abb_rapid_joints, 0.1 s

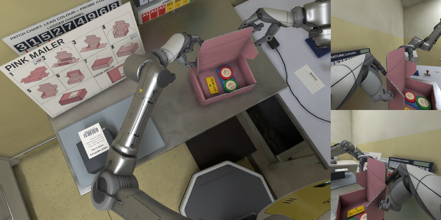R joints 62 67 -95 106 37 15 67, 607 -136 176, -10 65 -75, 73 56 39, 32, tips 13 17 134, 16 84 135, 7 47 80, -11 43 72. L joints 31 36 -30 106 83 -49 1, 616 41 175, -16 -64 -75, -68 63 -38, 33, tips 13 -16 134, 16 -84 135, 7 -47 80, -11 -44 71. Torso joints 884. Base. Camera 260 298 975, 26 -10 -96, -37 -93 0
T_ROB_R: MoveAbsJ [62.3,67.4,-95.1,106.3,37.0,15.4,67.0], vmax, fine, tool0;
T_ROB_R: g_MoveTo 32.4;
T_ROB_R: Set_thumb [13.0,16.8,134.4];
T_ROB_R: Set_index [16.0,83.6,135.3];
T_ROB_R: Set_middle [6.5,47.2,80.2];
T_ROB_R: Set_ring [-10.6,43.5,71.5];
T_ROB_L: MoveAbsJ [31.5,35.7,-30.0,106.0,82.7,-49.1,1.3], vmax, fine, tool0;
T_ROB_L: g_MoveTo 33.1;
T_ROB_L: Set_thumb [12.9,-16.0,133.9];
T_ROB_L: Set_index [16.4,-83.7,135.5];
T_ROB_L: Set_middle [6.8,-46.9,79.9];
T_ROB_L: Set_ring [-10.5,-43.6,71.3];
Set_torso [883.6];
Set_base [0.0,0.0,0.0];

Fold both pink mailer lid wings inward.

T_ROB_R: MoveAbsJ [62.0,67.3,-94.8,106.4,36.9,15.6,66.6], vmax, fine, tool0;
T_ROB_R: g_MoveTo 29.9;
T_ROB_R: Set_thumb [13.2,18.6,134.4];
T_ROB_R: Set_index [15.9,82.6,135.3];
T_ROB_R: Set_middle [6.5,47.3,80.7];
T_ROB_R: Set_ring [-10.6,43.5,71.6];
T_ROB_L: MoveAbsJ [31.2,35.6,-29.8,106.2,82.7,-48.8,1.2], vmax, fine, tool0;
T_ROB_L: g_MoveTo 29.8;
T_ROB_L: Set_thumb [14.0,-19.4,133.8];
T_ROB_L: Set_index [16.4,-82.2,135.5];
T_ROB_L: Set_middle [6.8,-47.0,79.5];
T_ROB_L: Set_ring [-10.5,-43.6,71.4];
Set_base [0.0,0.1,0.0];
